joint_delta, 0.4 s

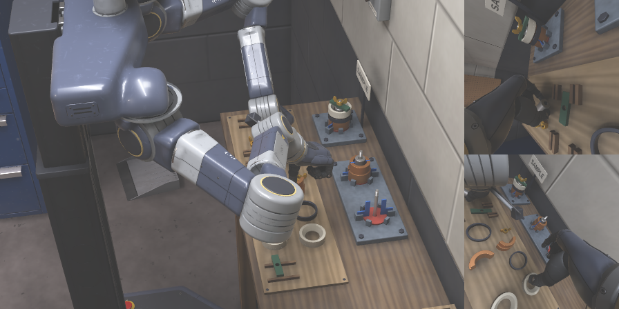R joints 49 86 -111 121 42 -52 61, 414 -92 121, 0 0 -100, 87 49 0, 47, tips 15 4 125, 15 89 126, 6 43 74, -10 40 66, -22 39 60. L joints 19 79 -127 98 57 -97 125, 381 197 17, -28 31 -91, -76 -66 0, 9, tips 15 -29 124, 15 -63 125, 7 -43 68, -10 -40 60, -21 -40 55. Torso joints 606. Base. Camera 112 -1357 1299, 8 76 -64, 99 -14 -5

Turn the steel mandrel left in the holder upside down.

R500500500500500500500499t500500500i500500500m500500500r500500500l500500500 L531516501548478506527491t501489497i501511497m500500496r500499496l500500498 B500500500
